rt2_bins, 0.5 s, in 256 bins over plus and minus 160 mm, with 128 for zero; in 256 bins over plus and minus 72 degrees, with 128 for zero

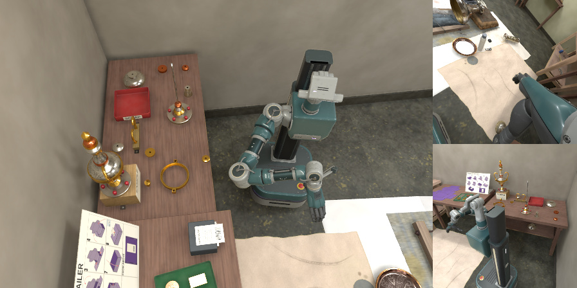R 431 43 735, -19 -10 -98, 87 45 -21, 96, tips 15 -37 106, 15 131 105, 2 131 108, -13 130 104, -31 125 83. Base. Camera 1025 -344 2165, -52 -5 -86, -10 99 0

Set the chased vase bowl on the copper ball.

0 128 128 91 128 128 128 0 128 128 128 128 128 128 128 128 128 128 128 128 128 128 128 128 128 128
